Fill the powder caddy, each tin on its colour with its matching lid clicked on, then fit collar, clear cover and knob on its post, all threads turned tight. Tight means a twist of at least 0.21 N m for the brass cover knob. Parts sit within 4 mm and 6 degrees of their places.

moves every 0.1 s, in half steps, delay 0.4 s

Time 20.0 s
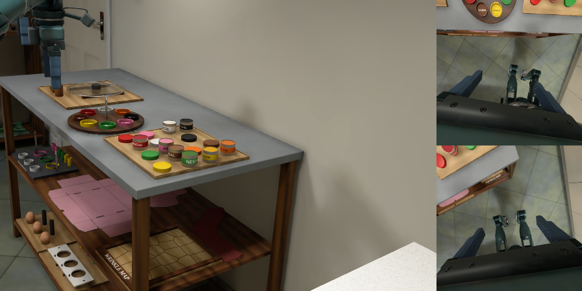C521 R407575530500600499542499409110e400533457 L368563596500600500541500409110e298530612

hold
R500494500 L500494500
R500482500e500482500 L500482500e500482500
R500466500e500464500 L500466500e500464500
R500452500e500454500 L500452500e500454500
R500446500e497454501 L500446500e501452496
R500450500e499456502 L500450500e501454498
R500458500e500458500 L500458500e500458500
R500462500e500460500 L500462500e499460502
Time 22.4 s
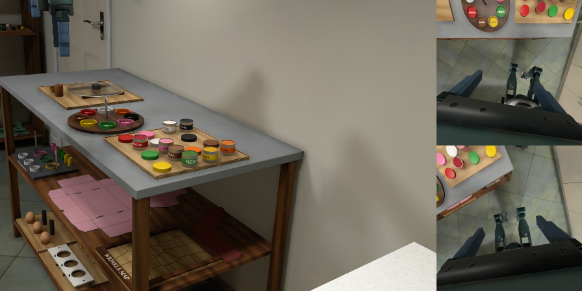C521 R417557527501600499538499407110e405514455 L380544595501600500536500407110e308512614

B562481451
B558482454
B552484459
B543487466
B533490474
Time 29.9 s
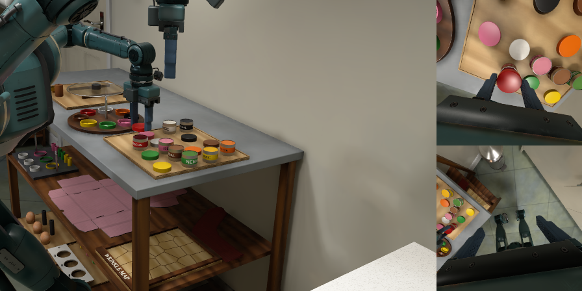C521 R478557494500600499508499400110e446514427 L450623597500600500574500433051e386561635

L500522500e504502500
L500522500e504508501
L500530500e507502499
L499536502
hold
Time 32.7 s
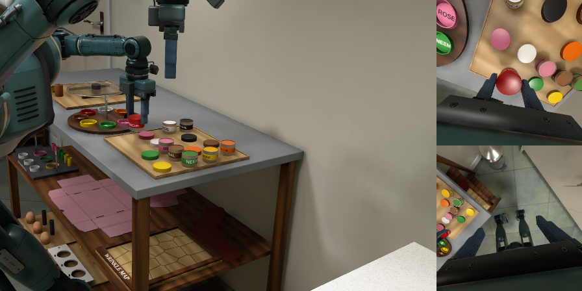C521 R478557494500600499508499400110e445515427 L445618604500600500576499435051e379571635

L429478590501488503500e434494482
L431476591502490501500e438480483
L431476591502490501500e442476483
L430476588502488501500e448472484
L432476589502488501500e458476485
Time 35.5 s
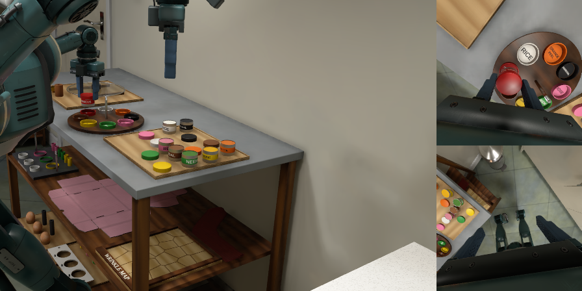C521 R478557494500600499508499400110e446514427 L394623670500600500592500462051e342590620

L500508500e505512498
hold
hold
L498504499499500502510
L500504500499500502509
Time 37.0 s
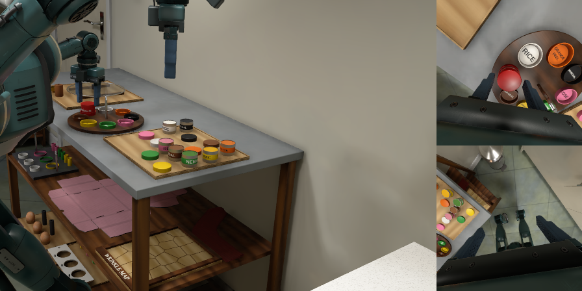C521 R478557494500600499508499400110e446514427 L394625670500600500592500462060e343593619

L576504436
L582528430e532524511
L582534430e538524513
L582536430
L582538432498500499500e541502516
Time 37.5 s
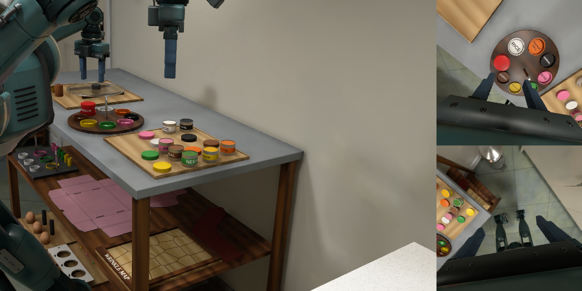C521 R478557494500600499508499400110e445515427 L403605662500600501592501462060e346581625

L582536432e545496518
L582536430
L582536430
L582536432e561474520
L577534436
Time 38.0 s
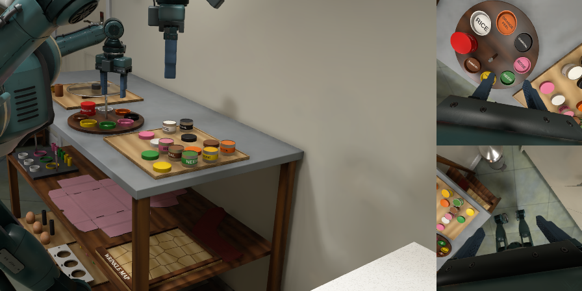C521 R478557494500600499508499400110e445515427 L425614644499600500592501462060e357584629

L567528445
L550522457
L533514472
L516508487
hold
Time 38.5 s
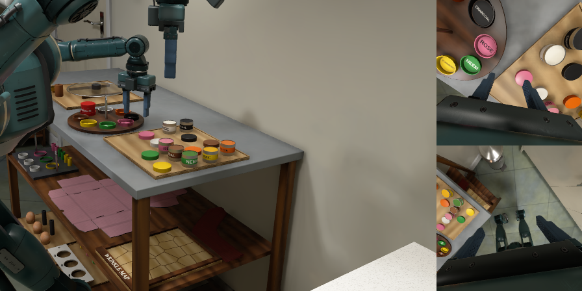C521 R478557494500600499508499400110e445514427 L445623626499600500592501462060e373574635

L502500501
L502500501
hold
hold
hold
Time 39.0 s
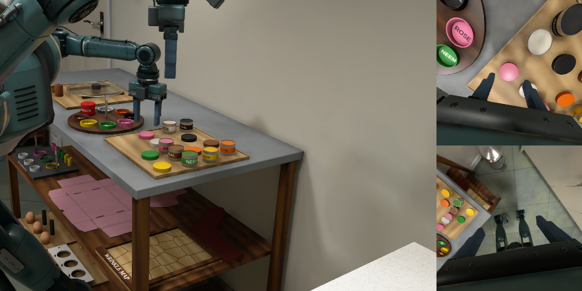C521 R478557494500600499508499400110e446514427 L451626621499600500593501462060e378570635

L499512504
L499526504
L499538504
L499542502
L500536500
L500528500
L500516500
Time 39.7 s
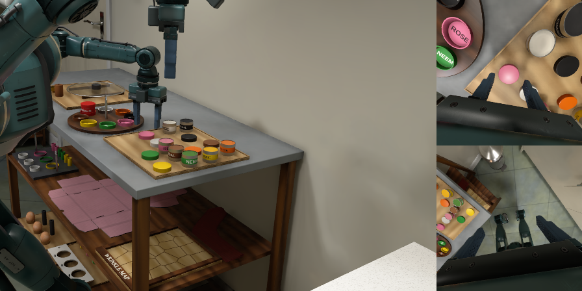C521 R478557494500600499508499400110e446514427 L451629622500600500593500462060e378570635

L500508500
hold
hold
L500500500500500500479
hold
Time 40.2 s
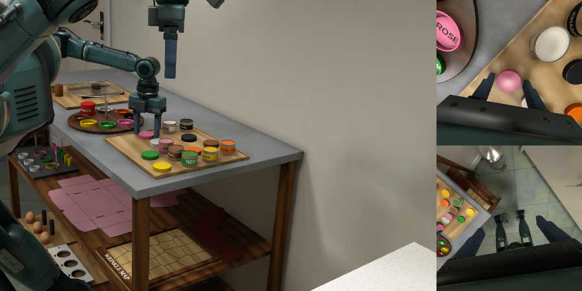C521 R478557494500600499508499400110e446514427 L451637622500600500593500462060e379570635

hold
hold
hold
hold
L507482488
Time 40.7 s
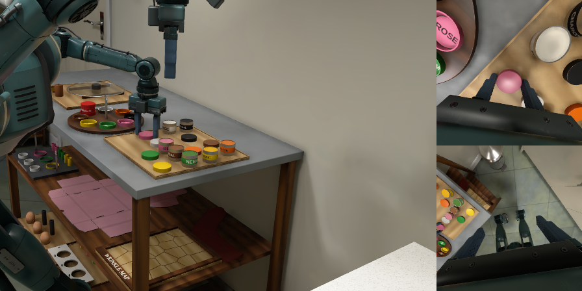C521 R478557494500600499508499400110e446514427 L451637622500600500593500462052e379570635

L516464472501498498500
L532456448
L544458429500496500500
L551460417500494500500e582420488
L552464415500494500500e584418480
L547468422498494499500e578432473
L541474430e567454473
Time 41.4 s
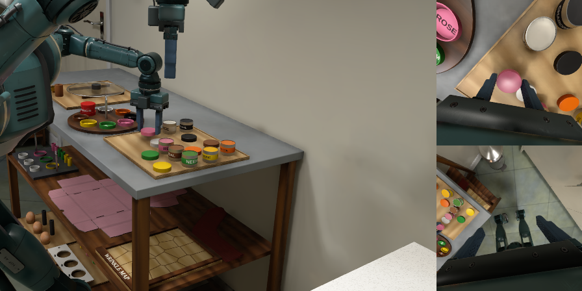C521 R478557494500600499508499400110e446514427 L455631616500600500593500463051e383567636

L531480450498496499500
L521486470
L510492485
hold
hold
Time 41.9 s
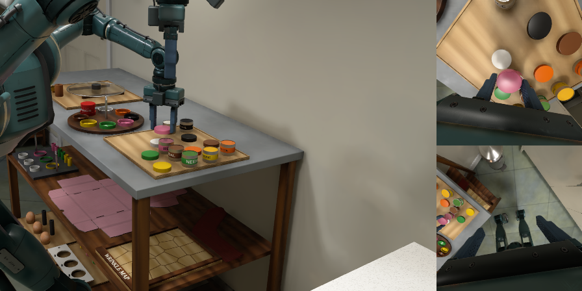C521 R478557494500600499508499400110e445515427 L467622596500600500595500467051e403549630

hold
L500500500
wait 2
L498514506
L496528509
L495538507
L497538503e511494494
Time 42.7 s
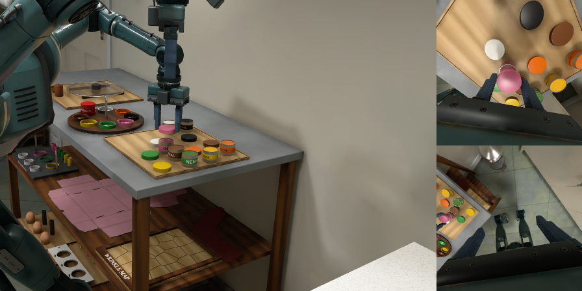C521 R478557494500600499508499400110e445515427 L470620591500600500595500468051e407546628

L500532500
L500524500
L500524500
L500524500e510498496
L499530502e514494493
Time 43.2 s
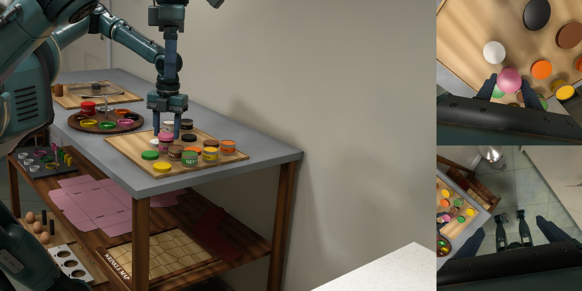C521 R478557494500600499508499400110e445515427 L469627593500600500595500468051e408547628

L499534502e515492491
L499536502e510502496
hold
hold
hold
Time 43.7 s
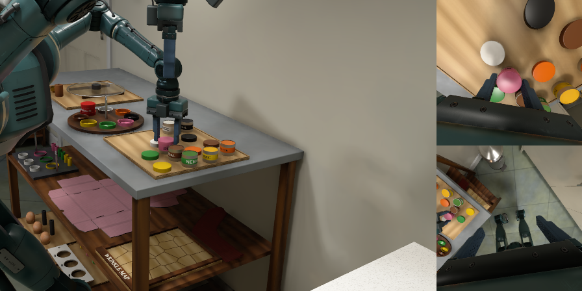C521 R477557494500600499508499400110e446514427 L470630592501600500595499468052e411544627

L499510502
L497494503
L487474516
L475454535
L458454561
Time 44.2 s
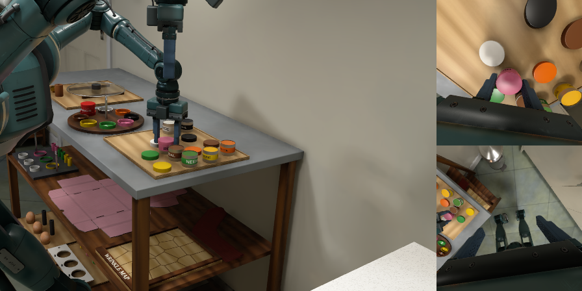C521 R477557493500600499508499400110e446515427 L470631592501600500595499468051e411544626

L443468583
L435480592
L435484592
L435486592e417662497
L434488594e432636481
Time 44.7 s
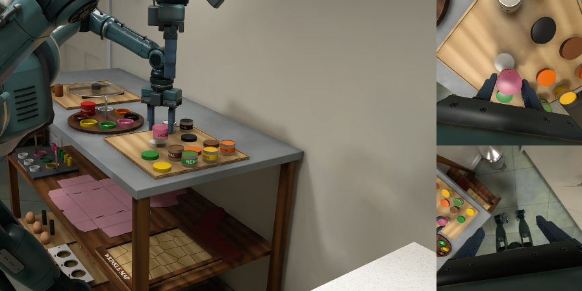C521 R478557494500600499508499400110e445515427 L463623602501600500595499468051e400547631

L431488597e442582479
L431488595e444534484
L435486590e448504490
L441488582e455490493
L458490561e470492494
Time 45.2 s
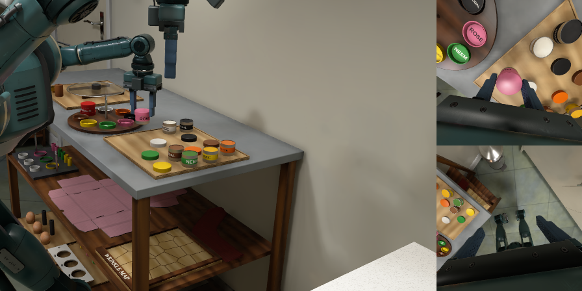C521 R478557494500600499508499400110e445514427 L446619626501600499595498468051e374582634

L473492541
L487496521
L494498509
L499498502502500501500
hold
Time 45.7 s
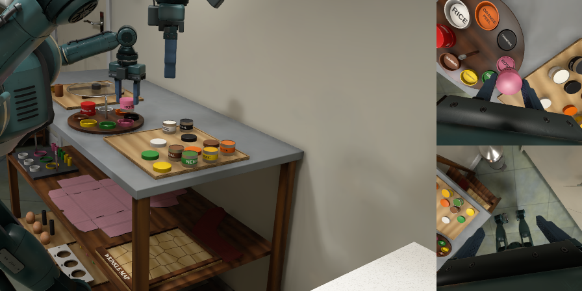C521 R478557494500600499508499400110e446514427 L431617646501600499595499468051e362586630

hold
hold
L500500500
hold
hold
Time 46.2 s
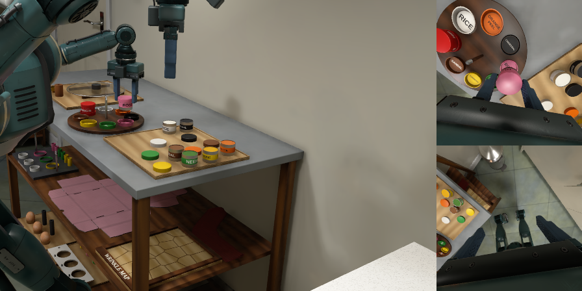C521 R478557494500600499508499400110e446514427 L430616647500600500595500468051e361587630

L499518502
L499536502
L499548502
L500548500
L500540500
L500528500
L500520500
L500514500
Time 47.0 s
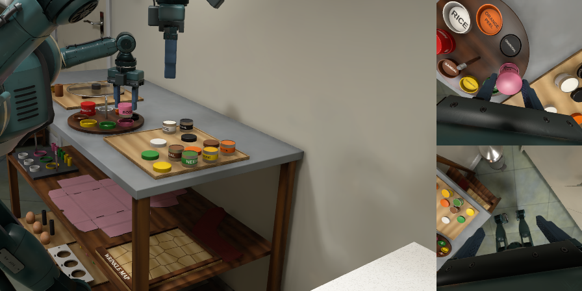C521 R478557494500600499508499400110e446514427 L430624648500600500595500468051e360588629

L500508500
hold
hold
L500504500499500502510
L500504500499500502509
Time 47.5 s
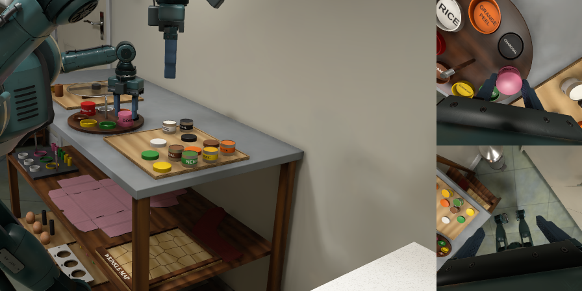C521 R478557494500600499508499400110e446514427 L431630647500600500595500468051e359590628

hold
hold
L500496500
L501478498
L505460493e506486507
L523460469
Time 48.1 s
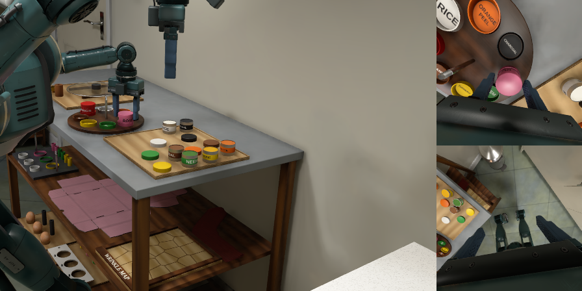C521 R478557494500600499508499400110e446514427 L431631648500600500595500468060e359589628

L545472443
L559488424
L561500419
L561508419
L561508419499500497500
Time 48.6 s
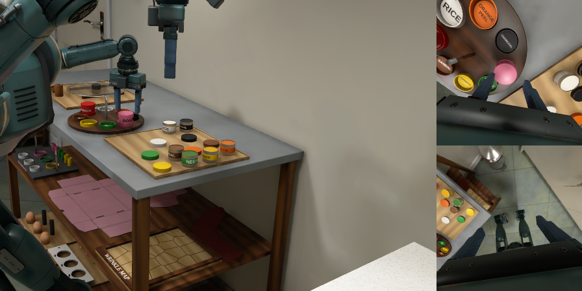C521 R478557494500600499508499400110e445515427 L435623641500600500595500468060e363586631

L561508419
L560508421
L554508429
L546508439
L533506455e553464491
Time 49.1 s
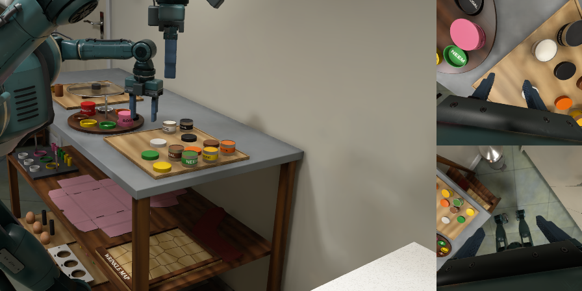C521 R478557494500600499508499400110e445515427 L450624622500600501595500468060e374575635

L523504470
L512502486
hold
hold
L500500500
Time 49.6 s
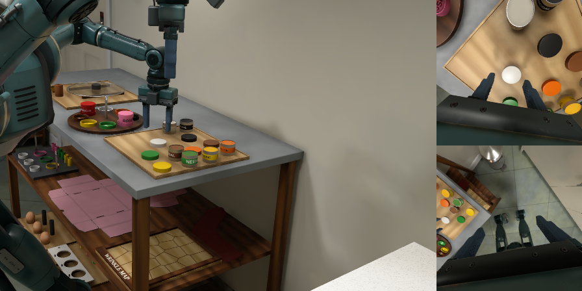C521 R478557494500600499508499400110e445514427 L461626607500600501595500468060e392558634

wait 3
L499512502
L499526504
L499538504e510494497
L499542502e512490496
L500536500e512490496
L498528499e512496496
